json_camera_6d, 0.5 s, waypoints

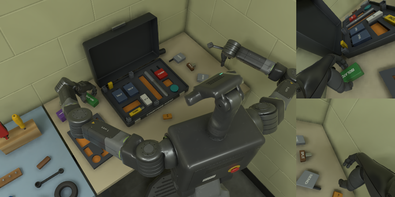R 417 -209 1512, 1 57 82, 33 -77 54, 44, tips 15 17 124, 24 76 125, 7 76 125, -10 40 66, -21 39 59. L -323 -6 1502, 0 57 82, -61 65 -45, 48, tips 15 -14 124, 24 -78 125, 6 -78 126, -10 -40 66, -21 -39 59. Base. Camera 1268, 0 -57 -82
{"right": {"position": [0.417, -0.209, 1.512], "rotation": [-0.943, -0.270, 0.196, 0.334, -0.774, 0.538], "gripper": 0.044, "thumb": [0.015, 0.017, 0.124], "index": [0.024, 0.076, 0.125], "middle": [0.007, 0.076, 0.125], "ring": [-0.010, 0.040, 0.066], "little": [-0.021, 0.039, 0.059]}, "left": {"position": [-0.323, -0.006, 1.502], "rotation": [0.795, 0.497, -0.349, -0.607, 0.654, -0.452], "gripper": 0.048, "thumb": [0.015, -0.014, 0.124], "index": [0.024, -0.078, 0.125], "middle": [0.006, -0.078, 0.126], "ring": [-0.010, -0.040, 0.066], "little": [-0.021, -0.039, 0.059]}, "base": [0.000, 0.000, 0.000]}

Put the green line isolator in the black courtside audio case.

{"right": {"position": [0.417, -0.209, 1.512], "rotation": [-0.943, -0.270, 0.196, 0.334, -0.773, 0.539], "gripper": 0.043, "thumb": [0.015, 0.017, 0.125], "index": [0.024, 0.076, 0.125], "middle": [0.007, 0.077, 0.125], "ring": [-0.010, 0.040, 0.065], "little": [-0.021, 0.039, 0.059]}, "left": {"position": [-0.323, -0.005, 1.503], "rotation": [0.795, 0.497, -0.348, -0.607, 0.654, -0.452], "gripper": 0.022, "thumb": [0.015, -0.021, 0.124], "index": [0.024, -0.068, 0.125], "middle": [0.006, -0.069, 0.125], "ring": [-0.010, -0.040, 0.066], "little": [-0.022, -0.040, 0.059]}, "base": [0.000, 0.000, 0.000]}
